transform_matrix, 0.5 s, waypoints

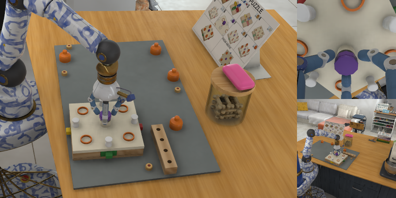R 336 -283 99, 0 0 -100, -97 -23 0, 45, tips 0 -30 147, 26 15 146, -27 15 146. Base. Camera 13 -1401 1152, 30 71 -64, 94 -32 9
matrix: 0.226 -0.974 -0.001 0.336 -0.974 -0.226 -0.004 -0.283 0.003 0.002 -1.000 0.099; gripper: 0.045; thumb: 0.000 -0.030 0.147; index: 0.026 0.015 0.146; middle: -0.027 0.015 0.146
base: 0.000 0.000 0.000

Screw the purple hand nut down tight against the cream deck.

matrix: 0.974 -0.228 0.003 0.337 -0.228 -0.974 -0.005 -0.282 0.004 0.004 -1.000 0.098; gripper: 0.046; thumb: 0.000 -0.030 0.146
